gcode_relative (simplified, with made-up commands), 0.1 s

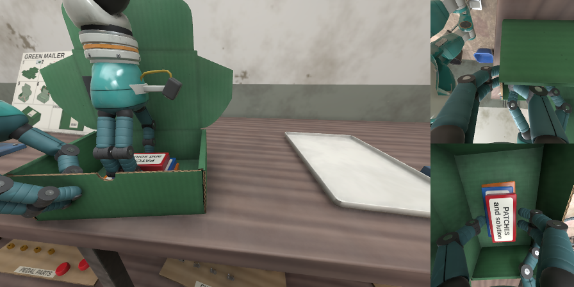R 413 130 49, 0 0 -100, -100 -2 0, 55, tips 0 -37 145, 12 35 146, -12 35 146. L 335 185 52, 0 -64 -77, 100 0 0, 0, tips 0 7 145, 12 -7 146, -12 -6 146. Base. Head 0 25. Camera 198 0 181, 91 0 -42, 0 -100 0

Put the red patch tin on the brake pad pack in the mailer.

T1 G91 G1 X0.3 Y0.0 Z7.1
